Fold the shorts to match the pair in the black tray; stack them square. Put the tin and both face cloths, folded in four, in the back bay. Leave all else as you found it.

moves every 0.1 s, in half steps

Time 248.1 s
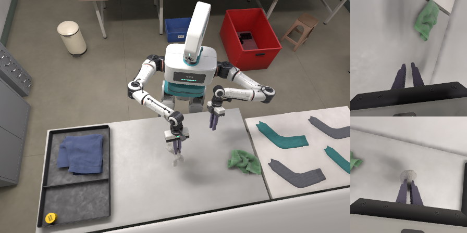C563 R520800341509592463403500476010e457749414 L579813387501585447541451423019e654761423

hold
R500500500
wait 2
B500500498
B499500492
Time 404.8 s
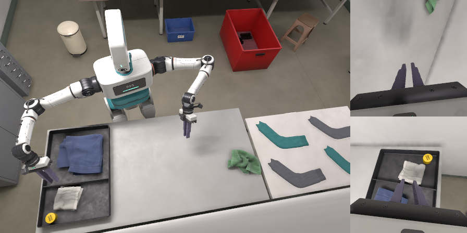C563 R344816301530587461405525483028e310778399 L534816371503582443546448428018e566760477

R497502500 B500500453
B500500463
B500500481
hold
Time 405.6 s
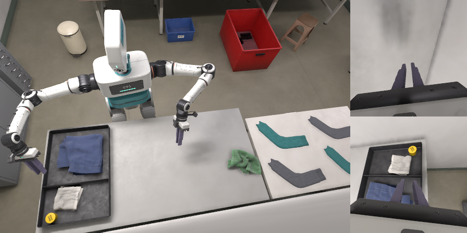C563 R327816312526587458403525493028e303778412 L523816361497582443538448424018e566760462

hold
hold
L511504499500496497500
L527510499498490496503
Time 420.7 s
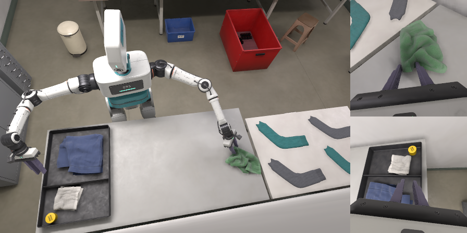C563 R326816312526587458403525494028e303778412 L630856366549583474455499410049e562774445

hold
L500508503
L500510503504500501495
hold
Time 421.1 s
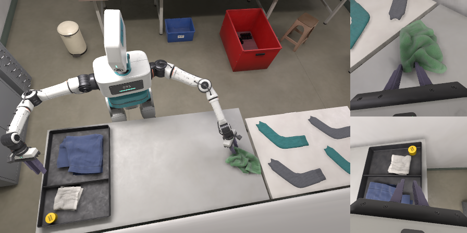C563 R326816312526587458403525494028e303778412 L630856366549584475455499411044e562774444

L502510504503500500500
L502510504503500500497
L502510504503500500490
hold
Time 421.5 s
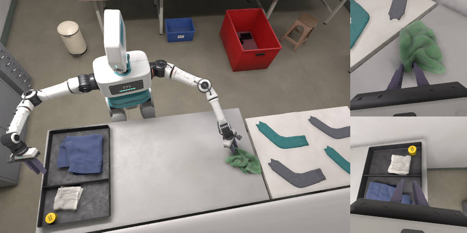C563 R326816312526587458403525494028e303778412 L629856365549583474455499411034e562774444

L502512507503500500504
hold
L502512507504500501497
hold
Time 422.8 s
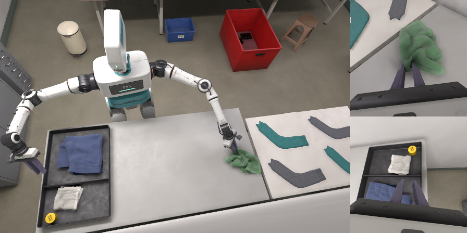C563 R326816312526587458403525494028e303778412 L629856365549584474455498411022e562774444

hold
L502512507504500498494
hold
hold
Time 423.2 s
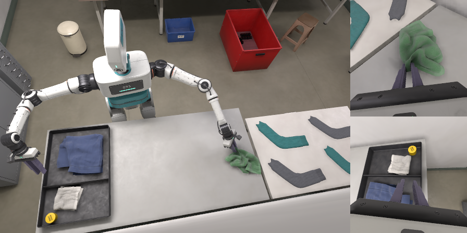C563 R326816312526587458403525494028e303778412 L629856365549583474455499411016e562774444

hold
L502514507504500501494
L502512507
hold
hold
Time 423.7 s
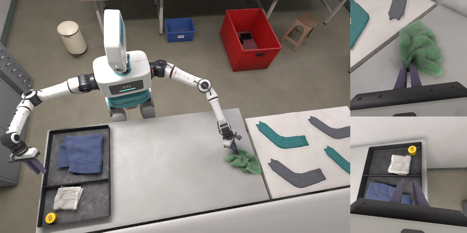C563 R326816312526587458403525494028e303778412 L629856365549583474455499411011e562774444

L504512508503498500497
hold
L504512508504500501500
hold
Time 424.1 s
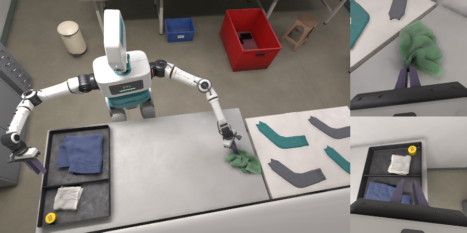C563 R326816312526587458403525494028e303778412 L629856365549583474455499411008e562774444

L502512507
hold
hold
hold
hold
hold
hold
hold
hold
hold
hold
hold
hold
hold
hold
L502514507
hold
L502512507
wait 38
R506498499 L502506507
R510498500500498500500 L501496508
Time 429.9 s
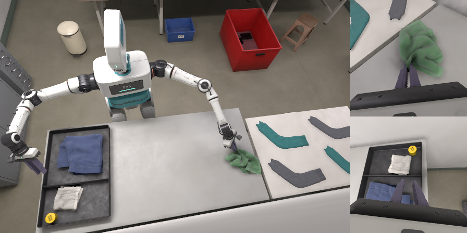C563 R327816312526587458403525493028e303778412 L629856366549584475455499411008e562774444

R513498500497496500500 L499482504
R516498500497496500500 L497470500503500500500
R520496501497494500500 L494458501
R527494502497492500500 L492454501
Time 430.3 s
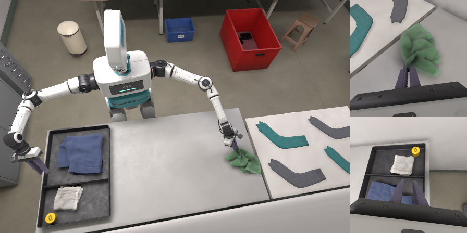C563 R331815312527586457404525489028e303778412 L629849366549584476455500411008e563771446

R534494502496490499500 L487448497
R541494500494490501500 L481440495500500503500
R546494501493488499500 L473436496497498503500
R550492502493486499500 L468434495497498503500
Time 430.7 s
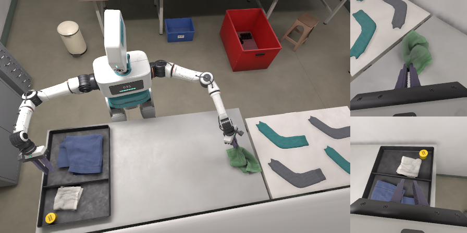C563 R340814312531584456405524480028e303778412 L624836365548584475456499410008e564765450

R554492503493486499500 L464434494497500503500
R554490503494488501500 L461436494497500503500
R553492505496488499500 L458438494
R553494505494486498500 L457440493497498503500
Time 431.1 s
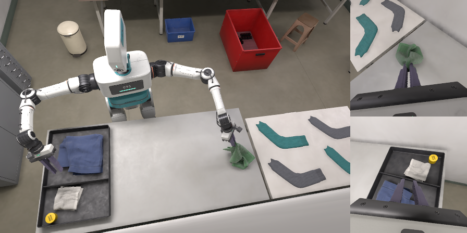C563 R352812313535582455408523469028e303774412 L615821364546585474456497410008e564759454

R552496506493486499500 L457444493497498503500e496472507
R550496508493486499500 L457446493497498503500
R552496509493486499500 L452446492496500505500
R550496508494488501500 L448446494496500505500
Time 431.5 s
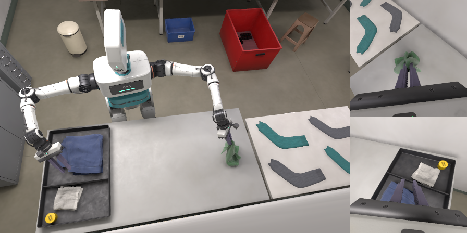C563 R364811315540580455411521459028e303770411 L605809362544585472457493410008e564754455

R549496509494488501500 L445444494497498503500
R551496511494486498500 L444446493497498503500
R549498509494486498500 L442448491497500503500
R549496509493488499500 L440450492496500505500
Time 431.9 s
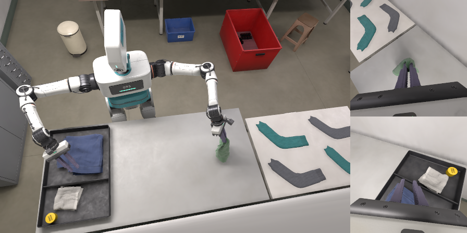C563 R375810317544578455416519449028e304763410 L592797361543585470458490410008e563750455

R549496512493488499500 L438454493496498505500
R549498512493486499500e506482492 L435458493497498503500
R548498511494486501500e509482489 L435462493497500503500e488474490
R548498511496488499500e510480488 L435468491496500505500e486474491
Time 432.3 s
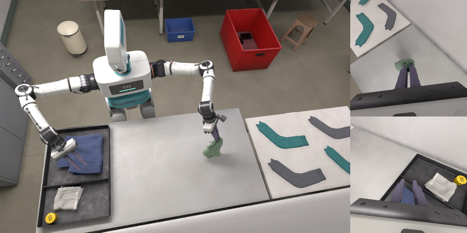C563 R386810319548576456421516441028e306758408 L578788359541586469459486410008e560745454

R547498513494488498500e510476490 L437474492496498505500
R547498513493486499500e512476489 L435480493497498503500
R545500511493488499500 L434482495497500503500
R545500514496488499500 L434484492497500503500
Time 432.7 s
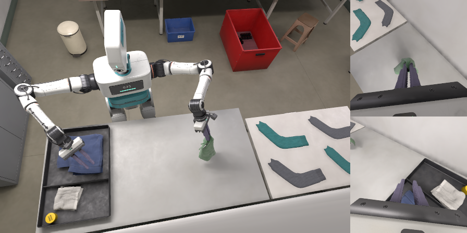C563 R396810322553574458427513433028e309752405 L563783358539586467460483410008e558740452

R545500514494488501500 L434486492497500503500
R547502515493488499500 L433488494497500503500
R546500517494488498500 L430488494497498503500
R544500518496488499500 L428488493497498503500
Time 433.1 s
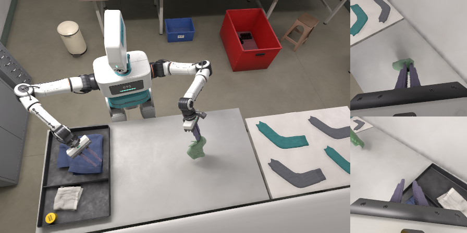C563 R406810326557572459434510426028e312748402 L548781357538586466462481410008e554737447

R543504517494488501500 L430488491497500503500
R544504518493488499500 L428488493497500503500
R543504520493488499500 L427490494497500503500e474476478
R543504520496488499500 L425492493497500503500
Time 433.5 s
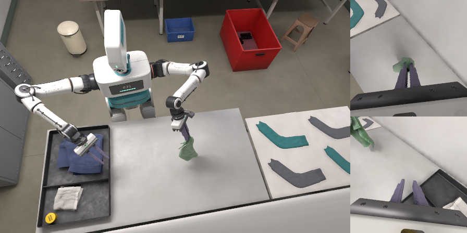C563 R416811330560570461441507420028e316743398 L532778355536586464462478410008e549732442

R542506522496488499500 L425492493497500503500
R542504522494488501500 L425494493497500503500
R540504520494488501500 L428494493497498503500
R538506521496490499500 L430494494497498503500
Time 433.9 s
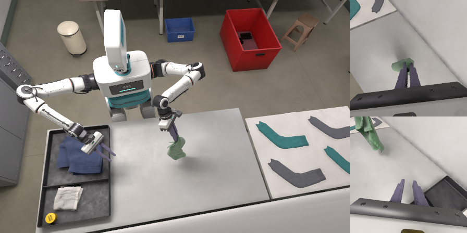C563 R425812335563569464448503415028e321739394 L515777353535586463464476410008e542729436

R532506518496492499500 L437498495497500503500
R529504516496492499500 L445498494
R524504515496492499500 L454498496497500503500e473486486
R520504511497494500500 L461500497
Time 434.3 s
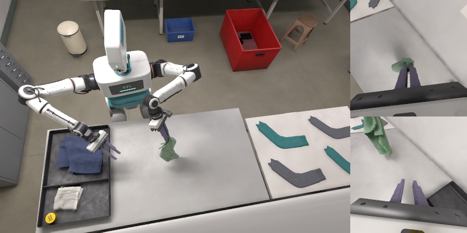C563 R431813338566567466453501412028e326736392 L504776353534586462464474410008e535726431

R514502509497496500500 L470500499
R511500506498496499500 L478500498
R506500502 L488500498
hold
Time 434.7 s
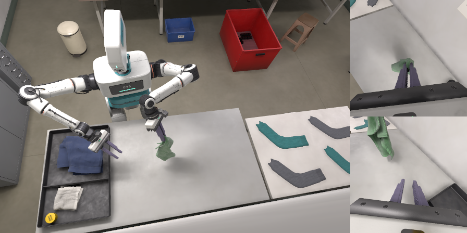C563 R433813339567567467455500411028e328735391 L500776352533586461464474410008e532725429

hold
R500500500
hold
hold
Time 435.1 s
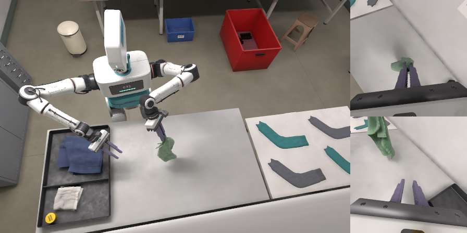C563 R433813339567567467455500411028e328735391 L500776352533586461464474410008e532725429

hold
hold
hold
hold
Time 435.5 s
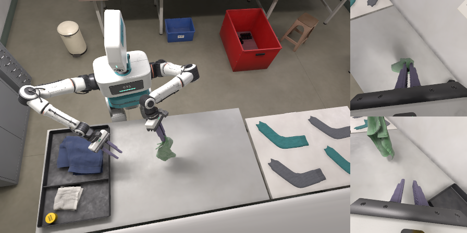C563 R433813339567567467455500411028e328735391 L500776352533586461464474410008e532725429

hold
hold
hold
hold
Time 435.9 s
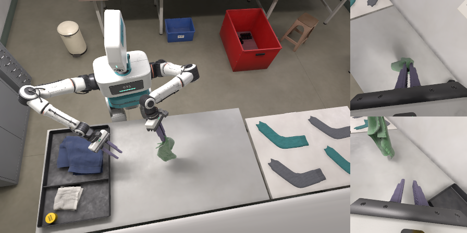C563 R433813339567567467455500411028e328735391 L500776352533586461464474410008e532725429

hold
hold
hold
hold
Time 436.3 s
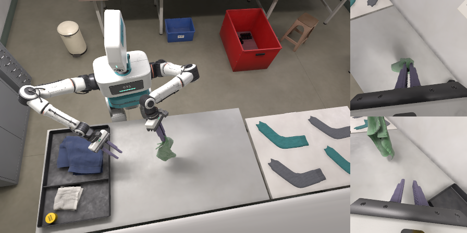C563 R433813339567567467455500411028e328735391 L500776352533586461464474410008e532725429

hold
hold
hold
hold
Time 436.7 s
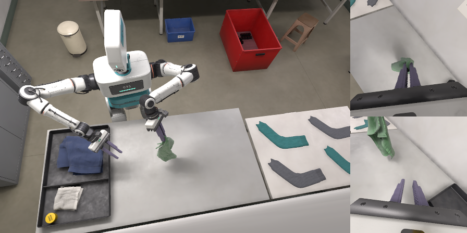C563 R433813339567567467455500411028e328735391 L500776352533586461464474410008e532725429

hold
hold
hold
hold
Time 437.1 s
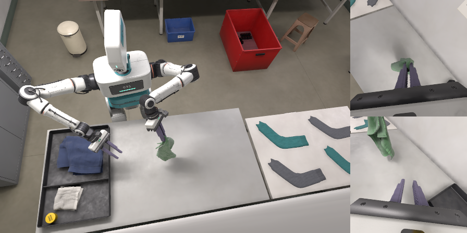C563 R433813339567567467455500411028e328735391 L500776352533586461464474410008e532725429

hold
hold
hold
hold
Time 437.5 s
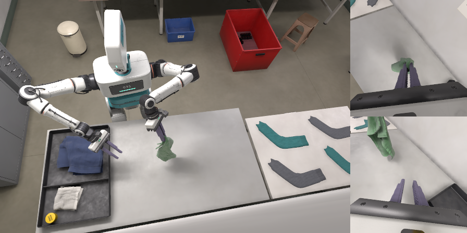C563 R433813339567567467455500411028e328735391 L500776352533586461464474410008e532725429

hold
hold
hold
hold
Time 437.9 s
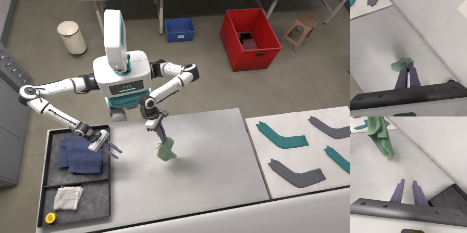C563 R433813339567567467455500411028e328735391 L500776352533586461464474410008e532725429

hold
hold
hold
hold
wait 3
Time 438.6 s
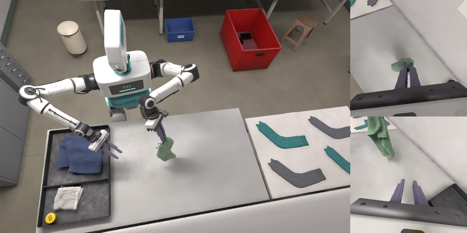C563 R433813339567567467455500411028e328735391 L500776352533586461464474410008e532725429

hold
hold
hold
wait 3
L500498500500498500500
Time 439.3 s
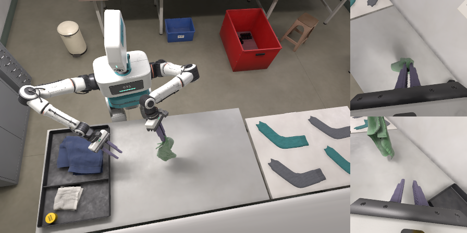C563 R433813339567567467455500411028e328735391 L500776352533586461464474410008e532725429

L500498500500494503500
L499500502500490503500
L499500502502490501500
L499500502503488503500
